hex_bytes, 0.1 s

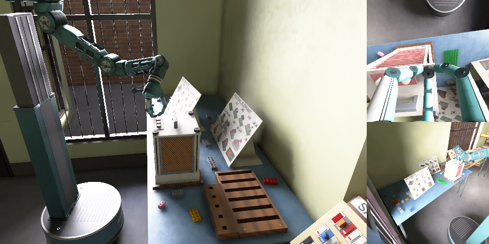R -144 509 1118, 0 100 0, 50 0 87, 26, tips 0 -20 150, 19 11 151, -18 10 151. Base. Camera 1565, 0 44 90, 100 1 0

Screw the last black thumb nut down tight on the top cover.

8008007BB800800800D5A800800800800800800800800800800800800
